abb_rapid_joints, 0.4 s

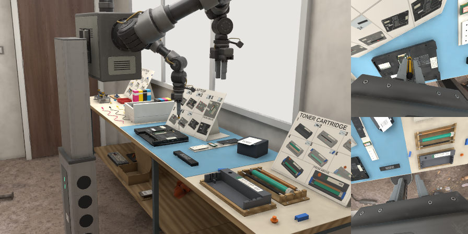R joints 128 40 -123 123 -69 20 -12, 448 -291 1241, 0 0 -100, 0 -100 0, 30. L joints 87 25 -126 80 -53 3 -66, 559 272 955, 1 1 -100, -54 -84 -1, 14. Torso joints 932. Base. Camera -498 -1609 1457, 47 85 -24, 88 -48 0
T_ROB_R: MoveAbsJ [127.9,40.2,-123.4,122.9,-68.8,19.7,-11.7], vmax, fine, tool0;
T_ROB_R: g_MoveTo 29.9;
T_ROB_L: MoveAbsJ [86.8,25.4,-125.9,79.9,-53.0,2.6,-66.1], vmax, fine, tool0;
T_ROB_L: g_MoveTo 13.6;
Set_torso [931.5];
Set_base [0.0,0.0,0.0];

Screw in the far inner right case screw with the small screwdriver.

T_ROB_R: MoveAbsJ [127.9,40.1,-123.4,122.7,-68.8,19.8,-11.8], vmax, fine, tool0;
T_ROB_L: MoveAbsJ [87.1,25.0,-127.7,79.0,-51.2,4.2,-121.2], vmax, fine, tool0;
T_ROB_L: g_MoveTo 0.0;
